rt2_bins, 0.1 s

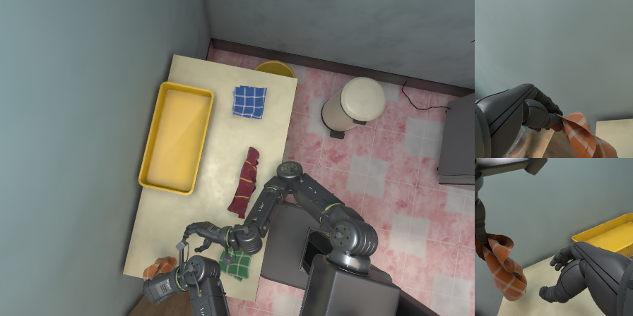R 505 -41 127, 47 72 -52, 84 -53 3, 40, tips 13 13 105, 18 66 106, 4 66 105, -11 66 102, -23 67 92. L 576 69 220, 37 34 -87, -64 -58 -50, 0, tips 13 -38 105, 19 -44 106, 4 -40 105, -11 -39 102, -23 -40 91. Base. Camera 418 -282 995, 2 -7 -100, -96 -27 0

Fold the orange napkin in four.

0 128 128 128 128 128 128 130 128 128 128 128 128 128 128 128 128 128 128 128 128 128 128 128 128 128 128 128 128 255 128 128 128 128 128 128 128 128 128 128 128 128 128 128 128 128 128 128
